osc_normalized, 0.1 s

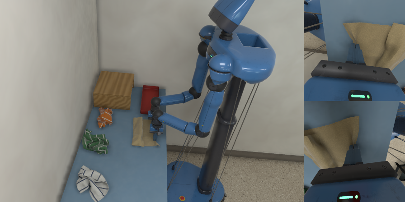R 385 -86 854, 0 0 -100, -100 0 0, 2. L 367 61 854, 0 0 -100, 100 0 0, 2. Base. Camera 471 1508 2245, -3 -81 -59, -100 -3 9

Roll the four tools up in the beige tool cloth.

[0.006, 0.003, 0.000, 0.000, 0.000, 0.000, 1.00, 0.005, 0.001, 0.000, 0.000, 0.000, 0.000, 1.00, 0.000, 0.000, 0.000]
